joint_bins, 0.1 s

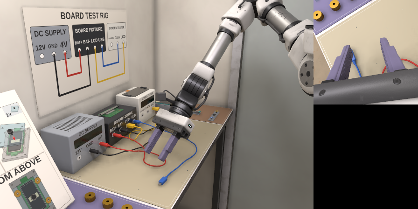R joints 43 122 -123 136 -123 0 37, 588 216 69, 11 70 -70, 99 -14 1, 47. Torso joints 642. Base. Camera 174 731 430, 59 -74 -32, -78 -62 0

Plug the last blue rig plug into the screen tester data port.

128 127 127 128 71 125 178 110 129 128 128 128
